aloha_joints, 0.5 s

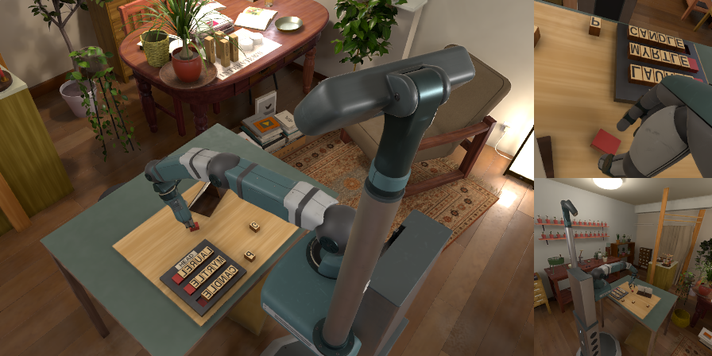R joints -6 86 41 79 -143, 618 26 66, 11 -36 -93, -88 39 -25, 21, tips 15 22 124, 15 72 126, 6 43 74. Torso joints 800. Base. Camera -181 559 1247, 45 -53 -72, -75 -66 3
[-0.104, 1.501, 0.721, 1.382, -2.490, 0.22, 0.015, 0.022, 0.124, 0.015, 0.072, 0.126, 0.006, 0.043, 0.074, 0.800, 0.000, 0.000, 0.000]

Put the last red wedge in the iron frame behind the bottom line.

[-0.105, 1.529, 0.706, 1.363, -2.486, 0.20, 0.015, 0.024, 0.124, 0.015, 0.068, 0.125, 0.006, 0.043, 0.074, 0.800, 0.000, 0.000, -0.001]
